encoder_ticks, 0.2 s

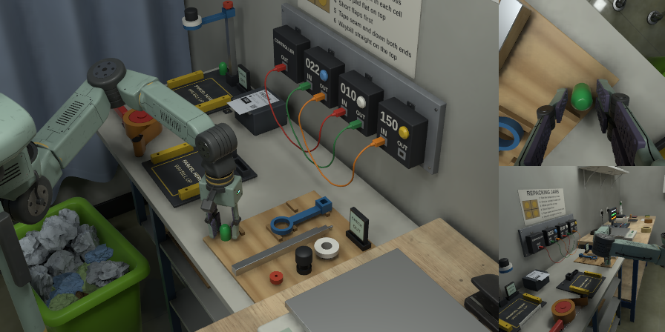R joints -16 104 88 116 76 86 63, 546 -299 36, 0 0 -100, -31 95 0, 38. Torso joints 609. Camera -363 -1208 1165, 60 54 -60, 64 -77 -6
1864,3236,3044,3362,2911,3024,2761,38,609

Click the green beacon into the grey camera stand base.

1864,3233,3048,3364,2915,3021,2761,14,609
